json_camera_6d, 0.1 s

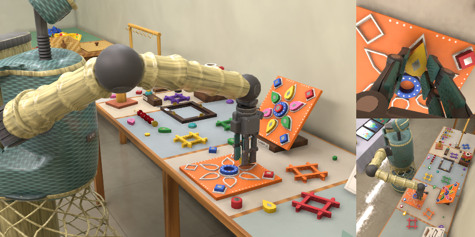R 218 123 1512, 3 94 34, 46 29 -84, 31. Base. Camera 1487, -3 -94 -34
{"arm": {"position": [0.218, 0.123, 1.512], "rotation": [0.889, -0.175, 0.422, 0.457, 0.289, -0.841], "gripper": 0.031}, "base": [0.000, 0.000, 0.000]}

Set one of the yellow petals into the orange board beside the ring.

{"arm": {"position": [0.218, 0.126, 1.515], "rotation": [0.887, -0.176, 0.426, 0.460, 0.289, -0.839], "gripper": 0.023}, "base": [0.000, 0.000, 0.001]}
